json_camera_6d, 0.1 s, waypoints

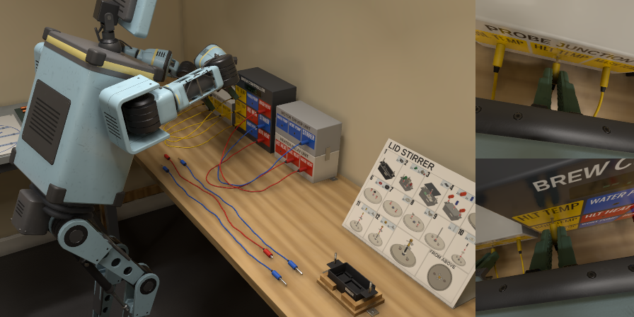R -14 -251 2188, 50 55 66, 52 42 -74, 10. L -116 -224 2388, 47 64 62, 50 38 -77, 9. Base. Camera 970, 0 -88 -47
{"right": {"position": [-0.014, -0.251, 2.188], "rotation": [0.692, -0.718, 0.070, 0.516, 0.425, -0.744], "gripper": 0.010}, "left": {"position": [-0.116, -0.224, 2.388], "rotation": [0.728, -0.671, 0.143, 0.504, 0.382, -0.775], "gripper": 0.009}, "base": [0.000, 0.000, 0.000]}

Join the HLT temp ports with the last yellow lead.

{"right": {"position": [-0.006, -0.253, 2.192], "rotation": [0.697, -0.715, 0.055, 0.503, 0.433, -0.748], "gripper": 0.000}, "left": {"position": [-0.108, -0.226, 2.393], "rotation": [0.725, -0.675, 0.138, 0.503, 0.382, -0.775], "gripper": 0.000}, "base": [0.000, 0.000, 0.000]}
